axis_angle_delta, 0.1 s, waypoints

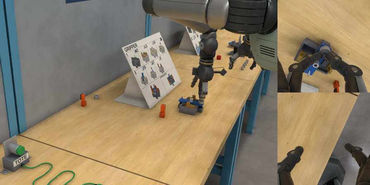R 501 -248 145, 35 -18 -92, -44 -90 0, 89, tips 0 -54 146, 23 103 129, 0 53 147, -23 102 129. L 403 75 73, 2 1 -100, -89 45 -1, 5, tips 0 13 145, 23 -101 130, 0 -9 145, -23 -103 129. Base. Camera -632 969 619, 81 -45 -37, -47 -88 4

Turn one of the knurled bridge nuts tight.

right position: 0.0 0.0 -0.1; rotation: -0.25 0.39 0.89 0.7; gripper: 8.9; thumb: 0.0 0.0 0.0; index: 0.0 -0.1 0.0; middle: 0.0 -0.1 0.0; ring: 0.0 0.0 0.0
left position: -0.3 0.1 -0.7; rotation: 0.03 0.06 -1.00 10.7; gripper: 0.6; thumb: 0.0 -0.1 -0.1; index: 0.0 -0.2 -0.2; middle: 0.0 -0.2 0.1; ring: 0.0 0.0 0.0
base: 0.0 0.0 0.0
